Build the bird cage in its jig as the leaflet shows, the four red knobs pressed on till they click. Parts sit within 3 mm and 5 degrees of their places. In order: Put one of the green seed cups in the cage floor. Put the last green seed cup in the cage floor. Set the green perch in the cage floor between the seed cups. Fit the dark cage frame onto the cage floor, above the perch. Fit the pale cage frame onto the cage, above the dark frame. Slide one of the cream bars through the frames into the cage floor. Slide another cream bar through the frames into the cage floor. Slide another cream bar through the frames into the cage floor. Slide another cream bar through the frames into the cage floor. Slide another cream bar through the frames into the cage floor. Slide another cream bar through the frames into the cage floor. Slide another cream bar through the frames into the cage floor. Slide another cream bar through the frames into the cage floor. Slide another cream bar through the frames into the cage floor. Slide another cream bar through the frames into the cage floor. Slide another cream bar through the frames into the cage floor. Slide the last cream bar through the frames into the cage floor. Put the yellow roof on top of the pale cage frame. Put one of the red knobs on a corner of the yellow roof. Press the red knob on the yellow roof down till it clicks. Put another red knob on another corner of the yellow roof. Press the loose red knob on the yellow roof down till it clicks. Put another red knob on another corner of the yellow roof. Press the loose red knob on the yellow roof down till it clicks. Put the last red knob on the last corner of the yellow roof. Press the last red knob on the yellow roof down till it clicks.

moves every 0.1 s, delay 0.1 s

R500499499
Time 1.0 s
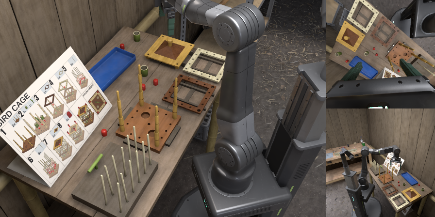C548 R504692521500600500524500403110e549637440

R500500499
Re500496500
Re500492500
Re500489500
R500501499e500487500
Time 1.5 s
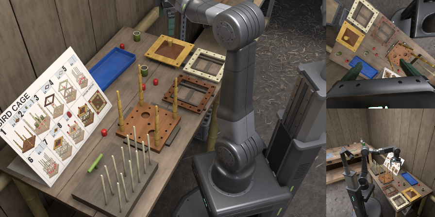C548 R504692521500600500524500403110e549635440

Re500484500
Re500482500
Re499481501
Re499480501
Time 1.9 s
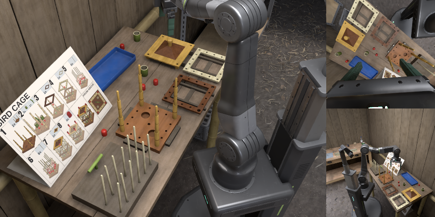C548 R504693521500600500524500403110e549629440

Re499480501
Re499480502
Re499482502
Re499484502
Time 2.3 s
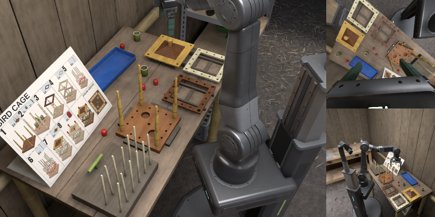C548 R504693521500600500524500403110e548620441

R501498498e499486502
Re499489501
R500499499e499492501
Re499496501
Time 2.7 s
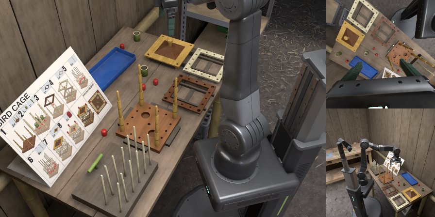C548 R504693521500600500524500403110e548614442

hold
hold
hold
R500499498
R499499497 B500500498
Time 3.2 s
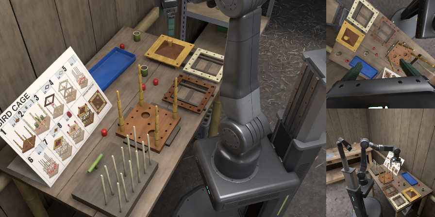C548 R504693521500600500524500403110e547613442

R497499496500499500500 B499499497
R496499495 B499498496
R496499494500499500500 B498498495
R495499493500499500500 B498498493
